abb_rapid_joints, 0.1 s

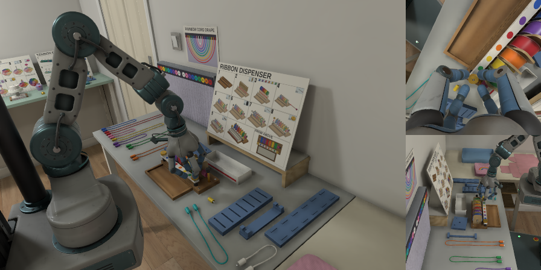R joints -97 97 18 128 -1 25 -4, 385 173 80, 15 2 -99, 99 8 15, 33, tips 0 -25 157, 25 0 157, 0 26 158, -25 0 157. Torso joints 587. Base. Camera 156 -544 605, 33 82 -46, 90 -41 -9
MoveAbsJ [-97.2,96.7,18.3,127.8,-0.9,25.2,-3.6], vmax, fine, tool0;
g_MoveTo 32.7;
Set_thumb [0.0,-25.2,157.4];
Set_index [24.7,0.0,157.2];
Set_middle [0.0,26.4,157.9];
Set_ring [-25.2,0.0,157.1];
Set_torso [586.9];
Set_base [0.0,0.0,0.0];

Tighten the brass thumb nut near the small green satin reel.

MoveAbsJ [-96.6,98.6,20.7,129.0,-3.0,19.4,-14.3], vmax, fine, tool0;
g_MoveTo 30.3;
Set_thumb [0.0,-22.7,157.4];
Set_index [22.7,0.0,157.2];
Set_middle [0.0,22.9,157.1];
Set_ring [-23.2,0.0,157.1];
